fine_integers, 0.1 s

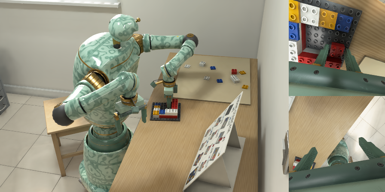R 404 -411 234, 0 0 -100, -55 -83 -1, 110. L 383 66 26, 0 1 -100, -32 95 1, 41. Base. Camera 971 -1417 1144, -37 74 -56, 91 42 -5
40380,-41064,23361,-30026,9034,-51,11000,38335,6569,2569,5025,-30991,-87,4062,0,0,0

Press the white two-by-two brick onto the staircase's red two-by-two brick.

40394,-41052,23364,-30029,9031,-55,11000,38384,6556,2722,5021,-30989,-87,4562,1,9,3
